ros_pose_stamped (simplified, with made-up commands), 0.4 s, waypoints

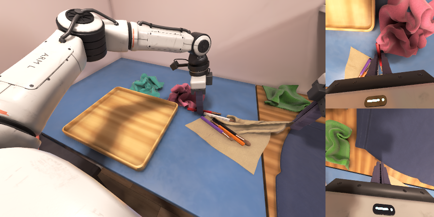R 634 -179 51, 16 2 -99, -98 -12 -16, 2. L 580 133 16, 6 -20 -98, 95 31 0, 13. Base. Head 32 42. Camera 141 44 397, 63 39 -67, 53 -85 0
right_pose: {position: {x: 0.6344, y: -0.1793, z: 0.0505}, orientation: {x: -0.747, y: 0.661, z: -0.052, w: 0.060}}
right_gripper: {position: 0.0020}
left_pose: {position: {x: 0.5800, y: 0.1332, z: 0.0155}, orientation: {x: 0.583, y: 0.806, z: -0.062, w: 0.084}}
left_gripper: {position: 0.0128}
base: {forward: 0.0000, left: 0.0000, turn_left: 0.000}
head: {pan: 0.558, tilt: 0.733}

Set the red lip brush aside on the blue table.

right_pose: {position: {x: 0.6344, y: -0.1794, z: 0.0505}, orientation: {x: -0.747, y: 0.661, z: -0.052, w: 0.060}}
right_gripper: {position: 0.0029}
left_pose: {position: {x: 0.5816, y: 0.1307, z: 0.0206}, orientation: {x: 0.583, y: 0.806, z: -0.062, w: 0.084}}
left_gripper: {position: 0.0091}
head: {pan: 0.561, tilt: 0.733}
